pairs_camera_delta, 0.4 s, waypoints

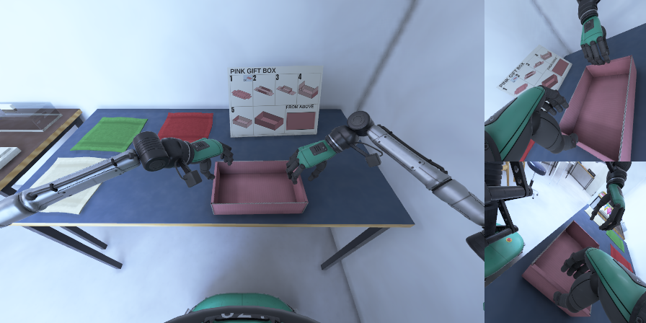R 195 55 587, -5 68 74, -99 8 -14, 39, tips 15 19 124, 21 74 125, 4 74 125, -12 74 121, -27 77 110. L -66 21 549, 17 53 83, -68 67 -29, 51, tips 15 -14 124, 21 -80 125, 4 -80 125, -13 -80 122, -28 -82 109. Base. Head 0 44. Camera 576, 0 -67 -74

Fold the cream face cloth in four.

R: position x=-26 y=-9 z=-26 rotation rx=-0.2 ry=+15.9 rz=+17.7 thumb thumb_x=+0 thumb_y=+0 thumb_z=+0 index index_x=+0 index_y=+0 index_z=+0 middle middle_x=+0 middle_y=+0 middle_z=+0 ring ring_x=+0 ring_y=+0 ring_z=+0 little little_x=+0 little_y=+0 little_z=+0 | L: position x=+0 y=+0 z=+0 grip=-1 thumb thumb_x=+0 thumb_y=+0 thumb_z=+0 index index_x=+0 index_y=+0 index_z=+0 middle middle_x=+0 middle_y=+0 middle_z=+0 ring ring_x=+0 ring_y=+0 ring_z=+0 little little_x=+0 little_y=+0 little_z=-1 | base forward=+0 left=+0 turn_left=+0.0 | head pan=+0.2 tilt=-0.1
